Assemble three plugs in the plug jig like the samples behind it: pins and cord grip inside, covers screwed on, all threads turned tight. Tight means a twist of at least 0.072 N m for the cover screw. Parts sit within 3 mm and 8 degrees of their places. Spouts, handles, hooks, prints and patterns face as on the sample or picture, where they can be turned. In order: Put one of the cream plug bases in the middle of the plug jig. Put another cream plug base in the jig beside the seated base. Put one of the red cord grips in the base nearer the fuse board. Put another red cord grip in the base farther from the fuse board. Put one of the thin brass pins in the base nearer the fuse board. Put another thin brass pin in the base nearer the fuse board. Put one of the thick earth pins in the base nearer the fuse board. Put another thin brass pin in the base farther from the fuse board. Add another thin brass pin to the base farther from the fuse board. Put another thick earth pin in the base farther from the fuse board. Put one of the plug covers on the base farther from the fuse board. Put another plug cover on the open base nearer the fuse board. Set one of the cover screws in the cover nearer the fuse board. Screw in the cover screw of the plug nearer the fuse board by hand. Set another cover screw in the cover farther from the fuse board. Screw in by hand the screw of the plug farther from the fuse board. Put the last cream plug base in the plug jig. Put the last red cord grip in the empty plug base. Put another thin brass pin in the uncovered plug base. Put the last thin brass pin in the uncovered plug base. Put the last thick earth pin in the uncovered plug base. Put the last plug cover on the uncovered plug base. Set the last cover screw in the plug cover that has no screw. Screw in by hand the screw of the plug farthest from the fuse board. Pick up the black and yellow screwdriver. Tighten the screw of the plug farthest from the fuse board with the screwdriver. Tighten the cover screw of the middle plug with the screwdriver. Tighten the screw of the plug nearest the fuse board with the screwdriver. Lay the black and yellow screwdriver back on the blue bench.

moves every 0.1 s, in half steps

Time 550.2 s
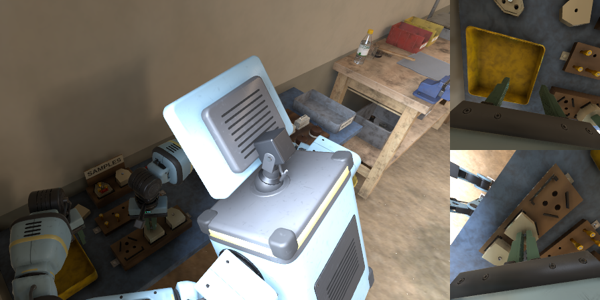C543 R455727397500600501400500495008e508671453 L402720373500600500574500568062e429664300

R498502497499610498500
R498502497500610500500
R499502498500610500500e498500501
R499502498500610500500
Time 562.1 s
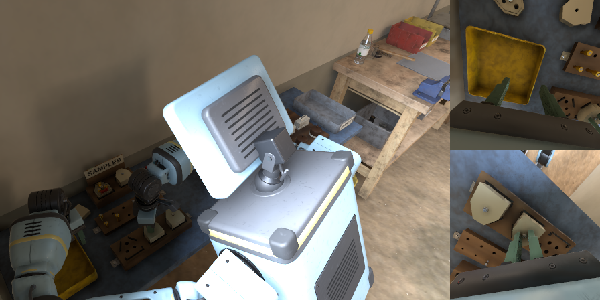C543 R455728397500600500515500401015e508671453 L402721373500600500574500568062e429664300

R499498498500438500500
R500500500500478500500
hold
R500500500500500500485
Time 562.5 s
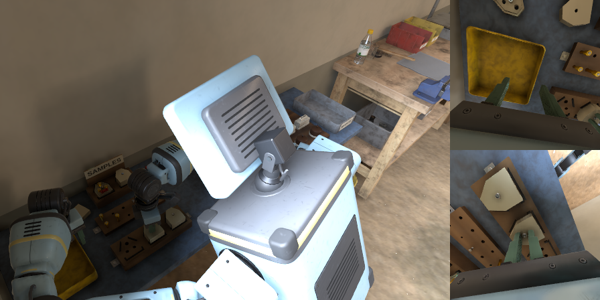C543 R455727397500600500541500409015e508672453 L402720373500600500574500568062e429664300

hold
hold
hold
hold
hold
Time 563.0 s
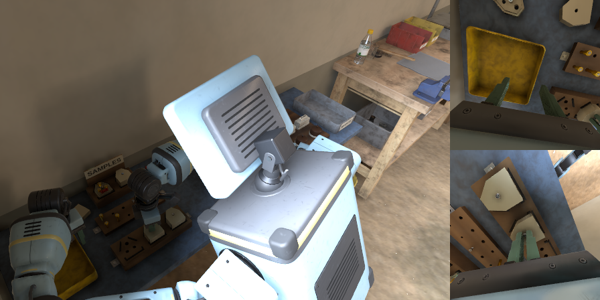C543 R455727397500600500541500409008e508672453 L402720373500600500574500568062e429664300

R500500500500544500500e501494502
R500500500500588500500
R500500500500604500500
R500500500500604500500e500498500
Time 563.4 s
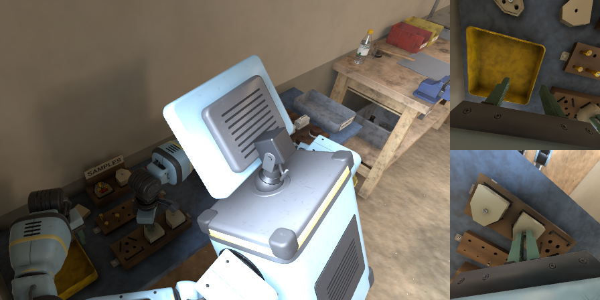C543 R455727397500600500501500400008e508672453 L402720373500600500574500568062e429664300

R500500500500606500500
R500500500499606498500e500496500
R500500500499606498500
R499500498500604500500
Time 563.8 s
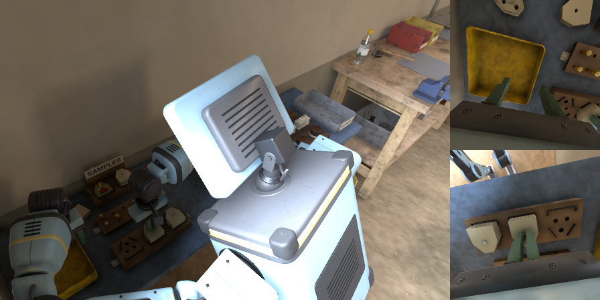C543 R455727397500600500423500436008e508671453 L402720373500600500574500568062e429664300

R499500498500604500500e499498498
R499502498500606500500
R499502498500606500500
R499500498499604498500e500496500
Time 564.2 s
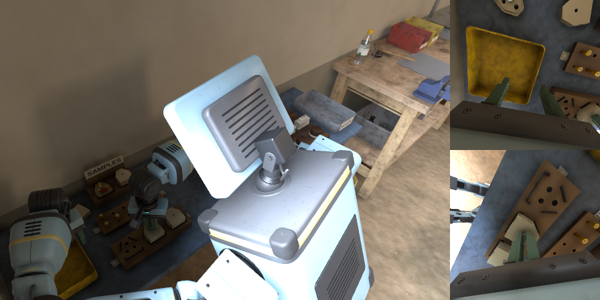C543 R455727397500600501400500510008e508671453 L402720373500600500574500568062e429664300

R499500498499604498500
R499502498500606500500
R499502498500606500500e500498500
R499502498500606500500
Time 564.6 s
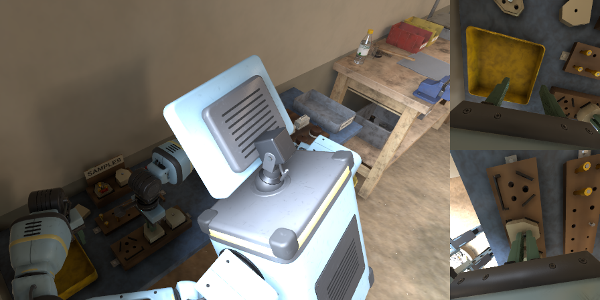C543 R456727397500600500437500577008e508670453 L402720373500600500574500568062e429664300

R497502500500606500500
R497502500500604500500e500500500
R497502500500604500500
R497502500500606500500e500496500
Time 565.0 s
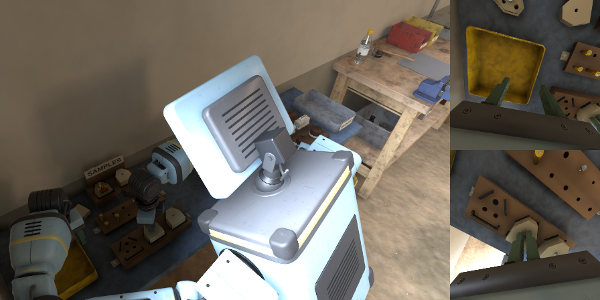C543 R456727397500600500510499600008e508670453 L402720373500600500574500568062e429664300

R497502500500606500500
R497502500500606500500
R497502500500606500500e500496500
R498502501500606500500
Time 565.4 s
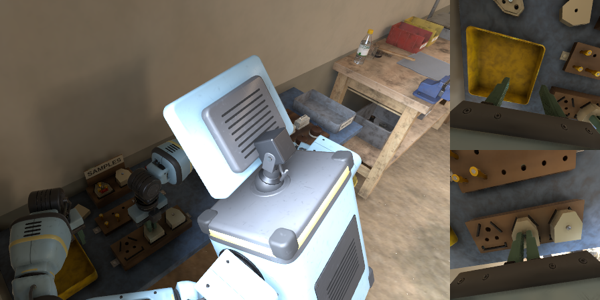C543 R456727396501600500578499563008e508669453 L402720373500600500574500568062e429664300

R498502501500604500500
R498500501500604500500e501494502
R498500501500606500500
R498500501500600500500
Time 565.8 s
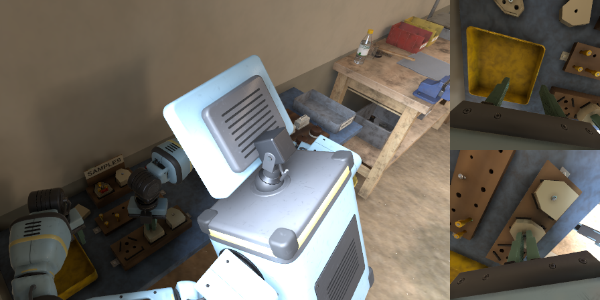C543 R455727397500600500599500489008e508668453 L402720373500600500574500568062e429664300

R499502498500562500500
hold
R499502498500504500500
hold
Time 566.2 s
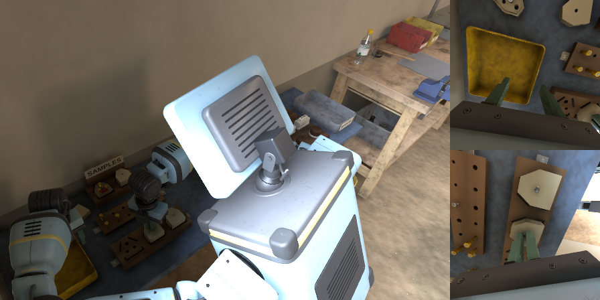C543 R455727397500600500593500462008e508669453 L402720373500600500574500568062e429664300

hold
R500502500500500500510
R500502500500498500508
hold
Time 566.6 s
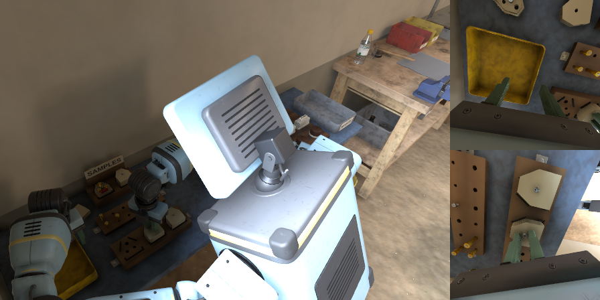C543 R455728397500600500593500462015e508669453 L402720373500600500574500568062e429664300

hold
hold
hold
R500488500 L501490504
R501478502500498500500 L505478514
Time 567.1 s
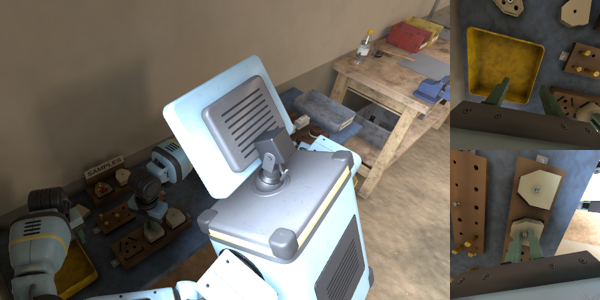C543 R455726397500600500593500463016e508668453 L402719373500600500574500568062e429664300

R510468510500480500500e507478512 L515466536
R520464523500458500500e516472528 L523460558
R526460531500442500500 L529456571
R528460534500434500500 L527458570
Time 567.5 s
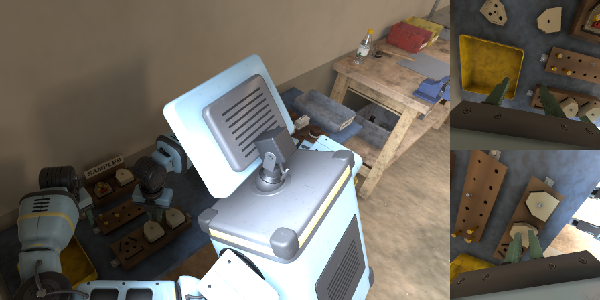C543 R460718402500600500600500496016e511663458 L407710386500600500574500567062e428660309

R528458534500430500500 L520470550
R530458533500432500500 L513480530
R527462530500436500500 L505490514
R523466528500444500500
